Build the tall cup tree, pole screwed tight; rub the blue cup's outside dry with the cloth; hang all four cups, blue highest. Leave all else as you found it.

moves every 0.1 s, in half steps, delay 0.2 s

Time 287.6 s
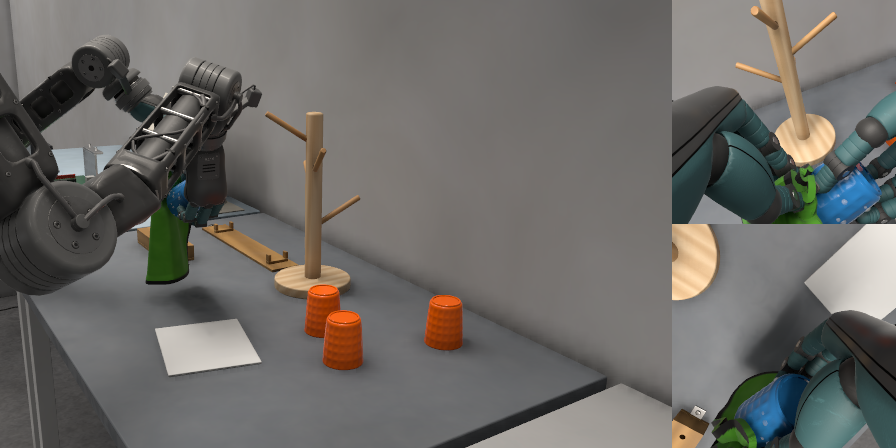C516 R443566527454547575526588461044t508515624i521574625m503575626r488567621e428553422 L437559538518594472415500447003t516467625i522449626m504451626r488453622e330557562

R510492492513488478500 L477474535
R513488482519480467500 L470476551
R517486475523474459500 L464486561498500502500
R517488471524470455500 L464492559
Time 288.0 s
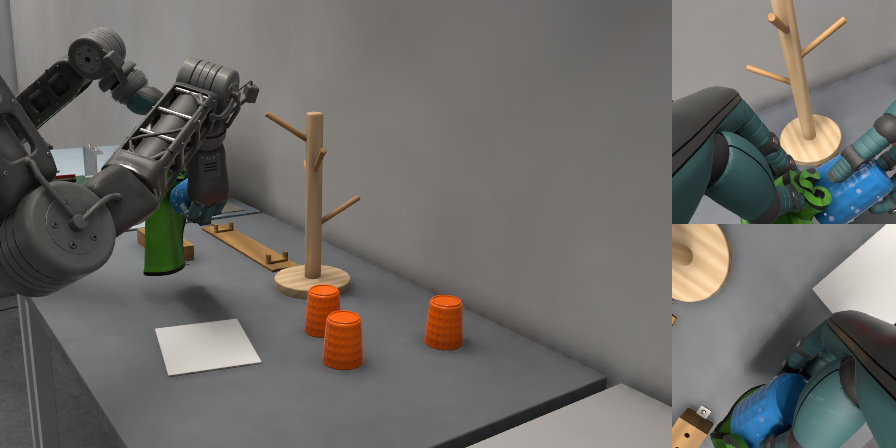C516 R445565526454547576536588468045t513515625i521574625m503575626r488565621e428552417 L433555543518594471415500448002t516467625i522449626m504451626r488453622e327556566

R517492469520466455500 L472496547
R513504468510460456500 L485498526
R511518466497456460500
R509526466491454462500
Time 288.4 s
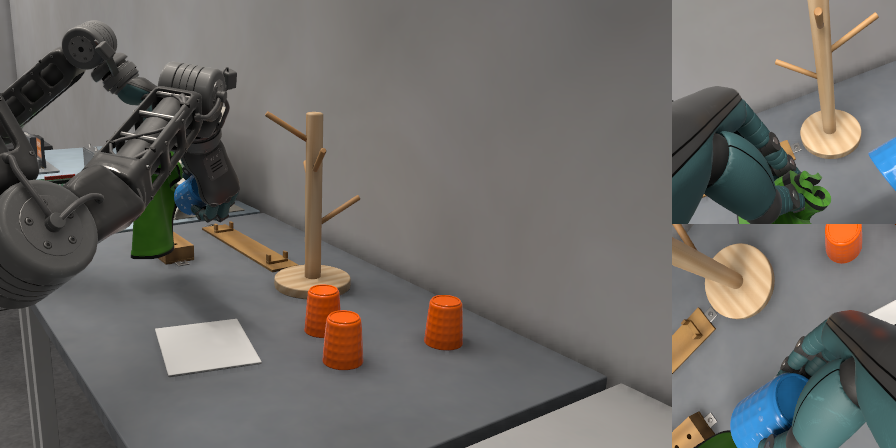C516 R448563520452550572566574493045t513515625i521574625m503575626r488565621e428548403 L427554554517594470415499448002t516467625i522449626m504451626r488453622e320555570

R509526466489454462500
R507528464489454462500
R507526464489454462500
R505528466489454462500
